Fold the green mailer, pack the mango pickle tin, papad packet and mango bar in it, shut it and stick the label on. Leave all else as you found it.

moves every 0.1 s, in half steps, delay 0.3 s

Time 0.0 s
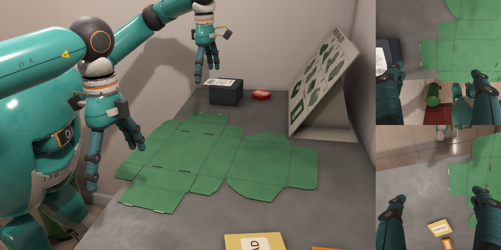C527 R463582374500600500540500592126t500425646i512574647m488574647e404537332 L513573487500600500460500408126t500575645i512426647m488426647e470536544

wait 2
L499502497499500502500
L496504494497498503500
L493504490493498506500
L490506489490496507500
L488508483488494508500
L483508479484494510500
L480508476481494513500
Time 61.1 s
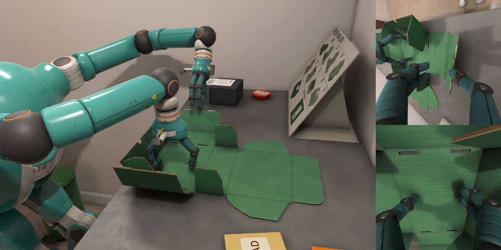C527 R486616420501599510404498528080t500451645i512548646m488548647e429563367 L505598481483580442523561576042t500533647i512475647m488474646e456561559

L509550524t500490498
L502552501
L497538479t500496499
L493522464
L490510456
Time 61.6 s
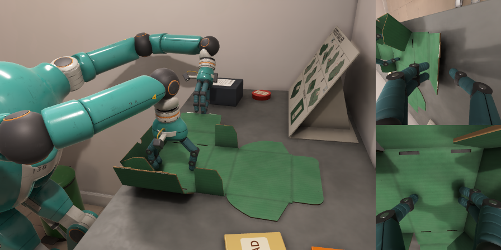C527 R487616420501599510404498528080t500451645i512549646m488548647e429563367 L508610490482579441523562575037t500528646i512475647m488474646e454565563

L489494453
Rt500501501 L489472457e507486485
Ri500505503 L491450463e504476486
L492440465e505476485
L492440461e507476481
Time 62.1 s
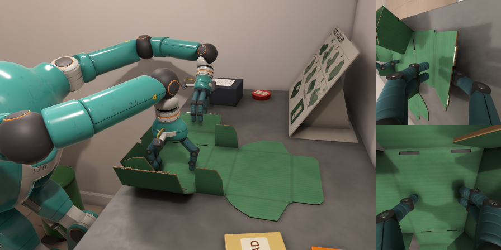C527 R487616420501599510404498528080t500451645i512549646m488548647e429563367 L505611480482579441523562575034t500526646i512475647m488474646e456566560

Ri500505502 L491444454
L489450447503500499500
L487460441507500499500t500498499
L484468435510500498500
Rt500500499i500504501 L482476430511500496500t500497499
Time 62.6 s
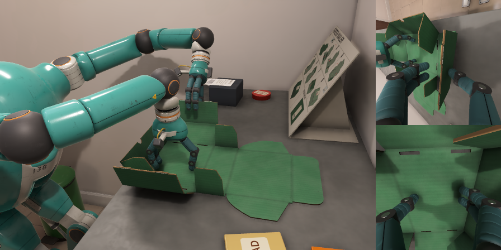C527 R487616420501599510404498528080t500451646i512549647m488548647e429562367 L501595469482579442523561576036t500528646i512475647m488474646e458559555

L483486428511500496500e514474447
L483498428510500498500
L485494438508500497500
L490478456505500498500
L496456476505500498500
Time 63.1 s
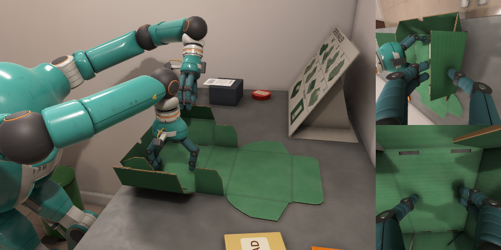C527 R487616420501599510404498528080t500451645i512549646m488548647e429563367 L496588451485585450525553581035t500527645i512475647m488474646e463553542

L501438489510498498500t500499500
L501444494512500497500
Rt500501501 L501472498
Lt500501500
hold
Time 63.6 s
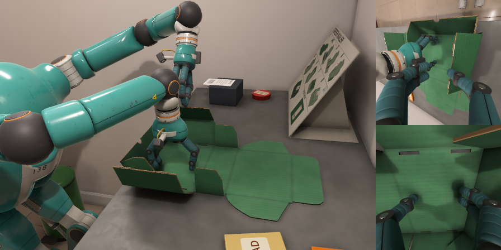C527 R487616420501599510404498528080t500451645i512549646m488548647e429563367 L494577443487589456526546585034t500526645i512475647m488474646e464547531

hold
L540516499513498491500e500490471
Ri500503503 L577530500526496481500e503486437
L590534500530496479500e502490424
L592534501532496479500
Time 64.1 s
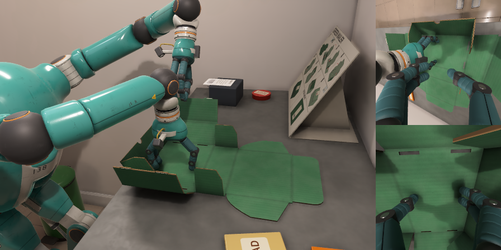C527 R487616420501599510404498528080t500451646i512548646m488548647e429563367 L497577443490592462527540588035t500526645i512475647m488474646e464544526

L590536502532498478500
Ri500503502 L583540501530498479500
L565548502524498482500
L546560501515498487500
L526564501508498493500
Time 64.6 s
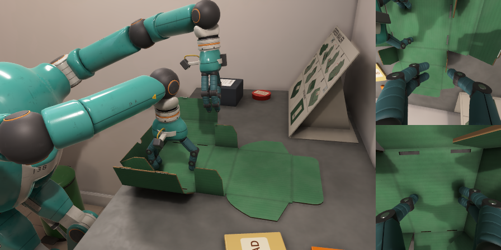C527 R487616420501599510404498528080t500451646i512548647m488548647e429563367 L520586444509599488529509595035t500526645i512475647m488474646e464545502

L513562501
L504562500
L503558499e507514514
L503536499e503506508
hold
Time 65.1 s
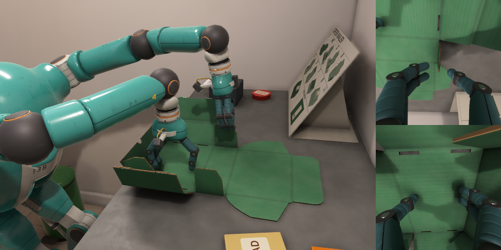C527 R487616420501599510404498528080t500451646i512548647m488548647e429563367 L526600444515599496529500596035t500526645i512475647m488474646e465551499

hold
Ri500502502
Lt500497500i500504500m500504500
Lt500496500i500505500m500505500
Li500505500
Rt500501500 Lt500496500i500505500m500505500
Lt500496500i500505500m500505500
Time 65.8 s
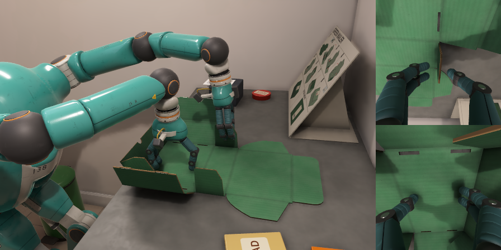C527 R487616420501599510404498528080t500451646i512548646m488548647e429563367 L526606444515599495528500596032t500525645i512476647m488476646e466554501

Lt500496500i500505500
Lt500496500i500505500m500505500
Lt500496500i500505500m500505500
Lt500496500i500505500m500505500
Lt500496500i500505500m500505500
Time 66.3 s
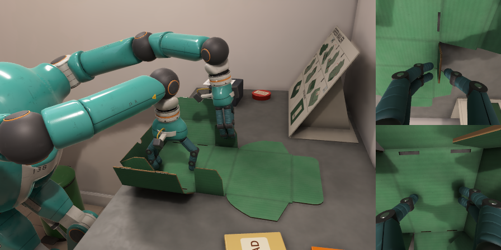C527 R487616420501599510404498528080t500451646i512548646m488548647e429563367 L526606444515599495528500596019t500519645i512483647m488483646e466554501

Lt500496500i500505500m500505500
Lt500496500i500505500m500505500
Lt500496501i500505500m500505500
Lt500496501i500505500m500505500
Lt500496500m500504500
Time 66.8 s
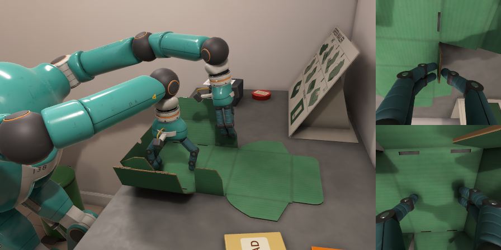C527 R487616420501599510404498528080t500451646i512548646m488548647e429563367 L526606444515599495528500596006t500513645i512490647m488490647e466554501

Lt500497498i500503498m500502499
Lt500492496i500506497m500505497
Lt500487493i500510495m500509495
Rt500501500 Lt500487493i500511495m500510495
Lt500487494i500511495
hold
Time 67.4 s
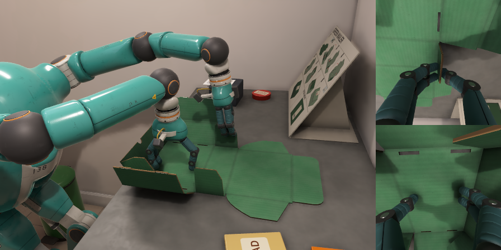C527 R487616420501599510404498528080t500451646i512548646m488548647e429563367 L526606444515599495528500596000t500510645i512494647m488494646e466554501

Ri500501502
hold
L500500500
L489492504500500496500
Rt500501500 L479482508498500490500
L470480513498500490500
L465482513497500492500
L464486512495500491500
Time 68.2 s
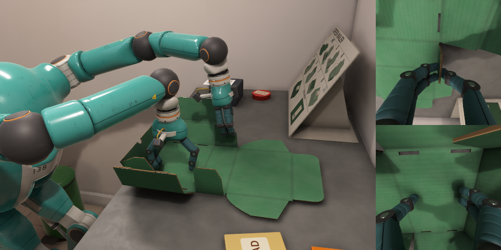C527 R487616420501599510404498528080t500451645i512549646m488548647e429563367 L525605445518598495528500596000t500509645i512494647m488494646e466551507

Ri500499502 L463488509496500489500
Rt500499500i500498502 L460492510498500490500
Ri500497502 L458498509497502492500m500507497
Ri500496503 L460506510497502492500e490486540
Rt500498501 L460514510497500492500e491488533
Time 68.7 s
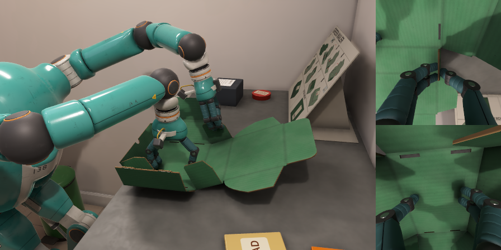C527 R486616421501599510404498527080t500452645i512551646m488548647e429563367 L517602448527596492528500596000t500510645i512494647m488495645e465547518

Ri500495503 L462522511497500492500e493494530
L465528510498500495500
Ri500495502 L474532508499500497500i500513494m500506498
Rt500499500i500495502 L484536506501500498500
L491538505
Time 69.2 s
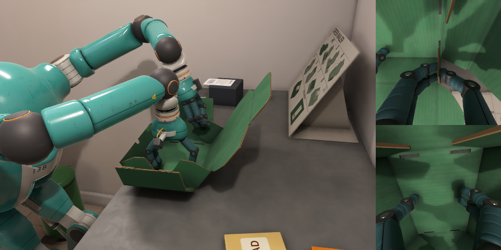C527 R486616421501599510404498527080t500452645i512550646m488548647e429563367 L507602451537592489529500596000t500509645i512494647m488495645e463543528

L497538503
Ri500495503 L504532502
Li500515493m500507498
hold
Rt500501500
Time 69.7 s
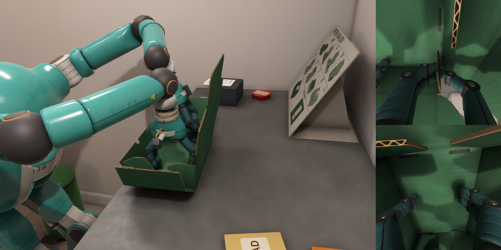C527 R486616421501599510404498527081t500450646i512549646m488548647e429563367 L501607452540591488529500596000t500508644i512492647m488495645e463544532

Ri500495502
R504536495
R504538495
Ri500494502 L507522503501498503500
Rt500502500 L503522508501494503500t500489495i500516492
L500522509503494503500
L498520508503494503500
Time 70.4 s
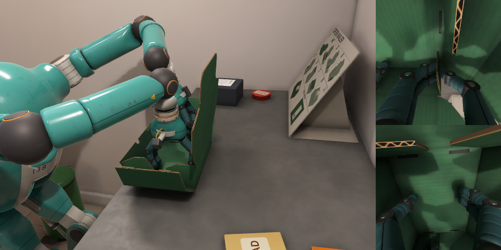C527 R486616421501599511404498527081t500450645i512549646m488548647e429563367 L501608452540591488529500596000t500508644i512492647m488495646e463545532

Ri500493503
hold
hold
R500490496499526497500t500492501i500502503m500509500
R498444495501552498500t500485501i500510503m500515500e485462489
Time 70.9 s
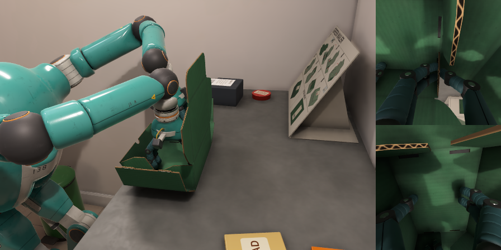C527 R486616421501599511404498527081t500451645i512550646m488548647e429563367 L500609453540591489525500597000t500508644i512493647m488494646e463545532

R496400498502560496500t500485500i500514500e483440494 L503512503
R491388496501562498500t500492499i500511498e482434501
R489398486504574502500e478442494 Lt500490496m500509496
R483416475505588504500e474452486
R480436467506594505500i500501499e471460478
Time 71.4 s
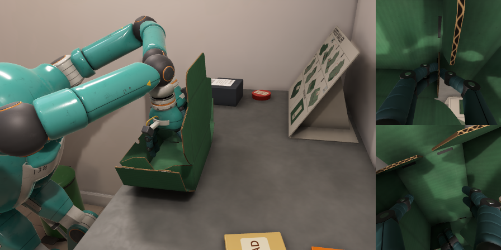C527 R485605420504599510416498555102t500439646i512557649m488560647e427556367 L500609453540591490525500597000t500508644i512493647m488494646e463545533

R477452463506594505500e466464473
R475462458506594505500
R474466455507594503500
R473472454508594502500
R471480453509594500500e454480461
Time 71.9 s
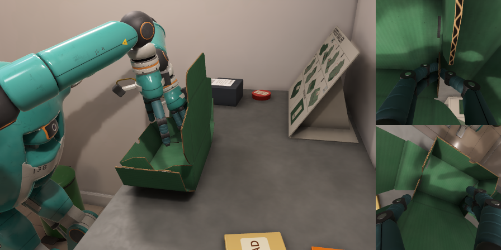C527 R480582412509599509490492599108t500437645i512562647m488562647e418541360 L500609454540591489525500597000t500508644i512494647m488494646e463545532

R468488450510594498500e445480457
R463494446511594494500e439486452
R460504439511594490500e434496447
R458510439510592487500e432500451
R458516439510592487500e432504456
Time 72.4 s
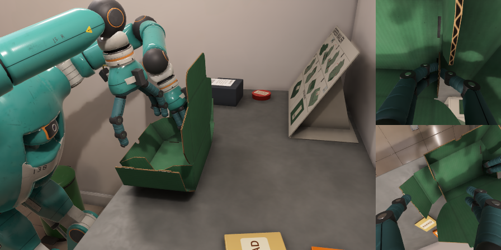C527 R472576400516599506564485575109t500437645i512562647m488562647e407537352 L500609454540591489525500597000t500508644i512494647m488494646e463545533

R457526440510592487500e437508460
R463552447510580489500e448518465
R473576459506562492500e462524472
R489586490504536495500e493524486
R503578526e523516502
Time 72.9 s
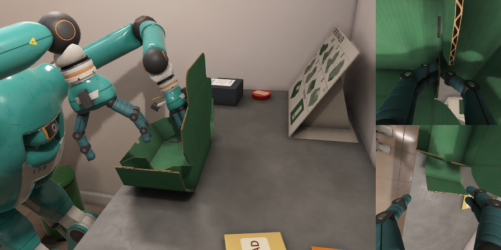C527 R461579383529596495596471498109t500437645i512562647m488562647e389537338 L500609454540591489525500597000t500508644i512494647m488494646e463544533

R516542565e554496527
R523502592e572478549
R525486602
R524490595
R522500581
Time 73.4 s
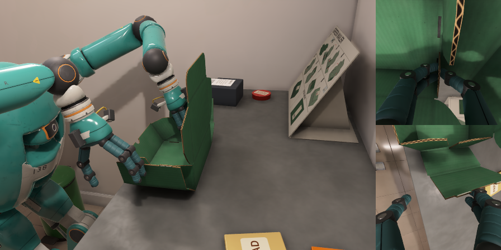C527 R458597385531594489589467469109t500437645i512563647m488562647e390541337 L500609453540591490524500597000t500508644i512494647m488494646e463545532

R521508565
R520520533i500499500
R517530506
R512534492e505510498
R507532490i500498501
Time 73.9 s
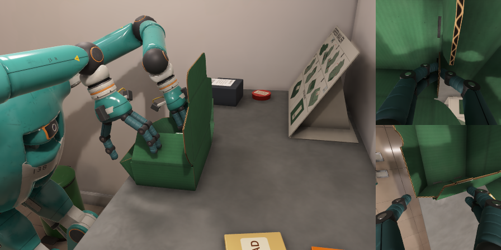C527 R464596408531594489589467469109t500437645i512563646m488562647e408537352 L500609454540591490524500597000t500508644i512494647m488494646e463544532

R503524493
Ri500493503 Lt500490496i500515491
Ri500490503
Ri500489504
Rt500504501i500488503m500497500
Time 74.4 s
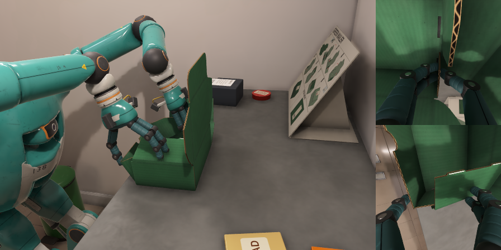C527 R467601409533594489588465469112t500436645i512569644m488562647e409539352 L500609454540591490524500597000t500509644i512494647m488494646e463544532

R504514495502500510500t500511500i500482502m500489499
R506516496501500512500i500483502m500489500
R506516496500500513500t500506500i500483502m500489500
R506516496500500513500t500495501i500481503m500487501
R509518495502502514500i500480503
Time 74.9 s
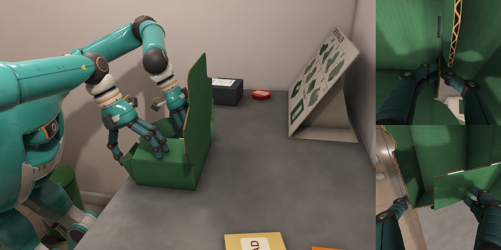C527 R467601409534594490588465469104t500441645i512568644m488556647e409539352 L500609454540591490524500597000t500509644i512494646m488494646e463544532

R509520495i500480503m500487500
R507522494501500516500t500501500i500481503m500488500
R507524494503500517500i500481503
R509524495503502517500i500480503m500494500
R509526495502502519500m500494500
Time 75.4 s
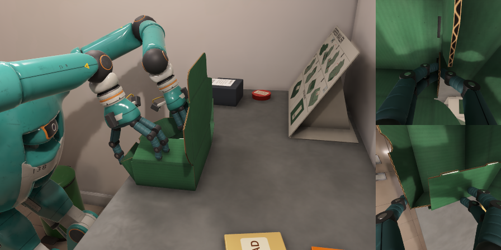C527 R469600408532594490589466468107t500433645i512563644m488551646e410539352 L500609454540591490524500597000t500509644i512494646m488494646e463544532

R510528493504502520500i500481503
R511528494503502521500i500481504m500494501
R513530495497502525500m500494501 L504508500
R514532498492502527500m500494501 L504506500
R514530498489502528500t500509502i500495502m500499501 L505504498
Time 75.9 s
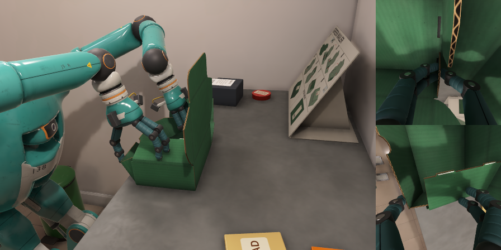C527 R470599408530595491589469467107t500429643i512559643m488548646e410539353 L500609454540591490524500597000t500509645i512494646m488494646e463544532

R510532498489500528500t500521503i500488502m500490501 L506500496
R508532497489498528500t500533501i500479500m500482499
R508532497489498528500t500540498i500471498m500474497
R505532498489498524500m500476498
R502528496490498517500t500529492i500479495m500469496
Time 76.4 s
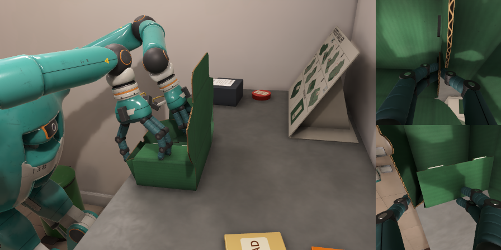C527 R472600409517597480592477469080t500448647i512547647m488542644e417539362 L500608453540591490524500597000t500509645i512494646m488494646e463544532

R502528496494498513500t500527493i500486497
Rt500524494m500468497 L503506499500500500500
R504526491510500507500t500515497i500502502m500473499
R504524486520502505500t500508498i500509503m500478500
R503524484522506504500t500505499i500511503m500482501e486514465
